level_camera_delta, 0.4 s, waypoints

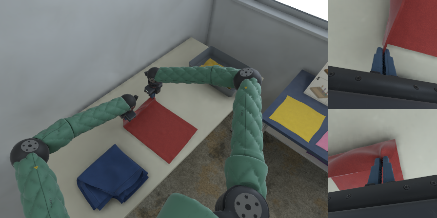R -77 1097 905, -10 99 10, 69 0 72, 5. L -234 1098 738, -21 96 20, 69 29 -67, 3. Base. Camera 1219, 0 81 59, 100 1 0

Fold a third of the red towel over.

R526501477500496500501 L531501471507495507497 B500500500
